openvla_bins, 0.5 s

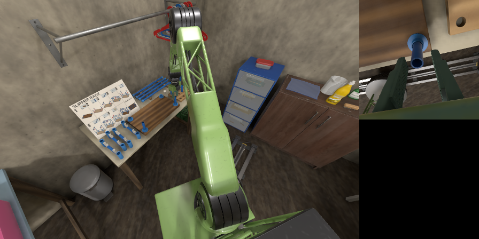R -39 -203 1208, 0 66 75, 61 -60 52, 38. Base. Camera 890, 0 -66 -75

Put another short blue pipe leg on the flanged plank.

140 77 159 127 129 129 94 128 128 128
